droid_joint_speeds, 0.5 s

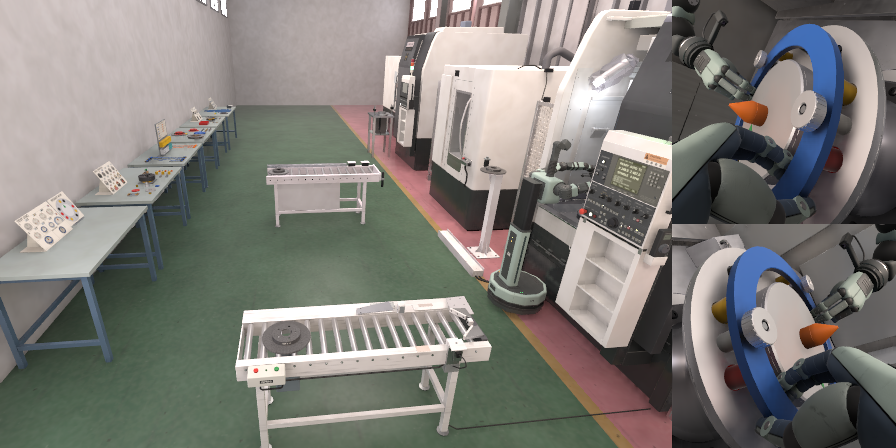R joints 109 11 43 35 4 -67 -97, 683 -96 1147, 22 9 -97, 0 100 9, 18, tips 13 26 104, 20 56 105, 5 58 104, -8 36 47. L joints 110 15 47 35 19 -68 -111, 679 137 1148, 21 -7 -97, -1 100 -8, 20, tips 13 -22 104, 20 -54 105, 6 -55 105, -8 -36 47. Torso joints 824. Base. Camera -2224 -3009 2307, 12 90 -41, 99 -13 1

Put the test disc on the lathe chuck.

[-0.16, -0.05, 0.00, -0.18, -0.06, -0.03, -0.01, 0.96, 0.000, 0.000, 0.000, 0.000, 0.000, 0.000, 0.000, 0.000, 0.000, 0.000, 0.000, 0.000, -0.13, -0.04, -0.01, -0.12, -0.08, -0.01, 0.01, 0.95, 0.000, 0.000, 0.000, 0.000, 0.000, 0.000, 0.000, 0.000, 0.000, 0.000, 0.000, 0.000, 0.000, 0.000, 0.000, 0.000]
